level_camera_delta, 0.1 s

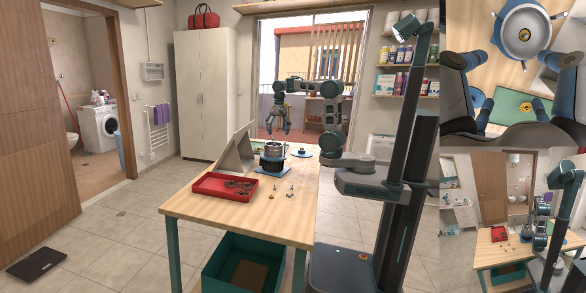R 347 348 1456, 0 100 0, -66 0 75, 116, tips 0 -68 157, 67 0 157, 0 68 158, -68 0 158. Base. Camera 585, 0 29 96, 100 1 0

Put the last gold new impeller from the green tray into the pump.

R513518556500500500501t500499500i500500500m500501500r500500500 B500500500
